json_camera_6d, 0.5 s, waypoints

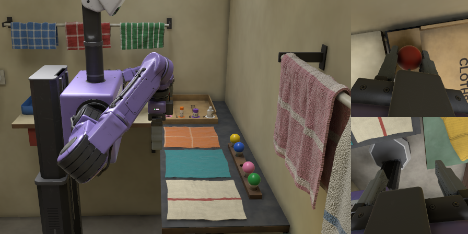R -54 63 1181, -1 94 34, 3 34 -94, 94. L -49 -142 2323, 11 71 69, 96 11 -26, 43. Base. Camera 735, 1 -94 -34
{"right": {"position": [-0.054, 0.063, 1.181], "rotation": [0.999, -0.002, 0.034, 0.032, 0.343, -0.939], "gripper": 0.094}, "left": {"position": [-0.049, -0.142, 2.323], "rotation": [0.257, -0.692, 0.675, 0.961, 0.106, -0.256], "gripper": 0.043}, "base": [0.000, 0.000, 0.000]}

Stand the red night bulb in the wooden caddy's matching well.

{"right": {"position": [-0.054, 0.063, 1.181], "rotation": [0.999, -0.001, 0.033, 0.032, 0.343, -0.939], "gripper": 0.094}, "left": {"position": [-0.049, -0.133, 2.326], "rotation": [0.257, -0.691, 0.675, 0.961, 0.107, -0.256], "gripper": 0.040}, "base": [0.000, 0.000, 0.000]}
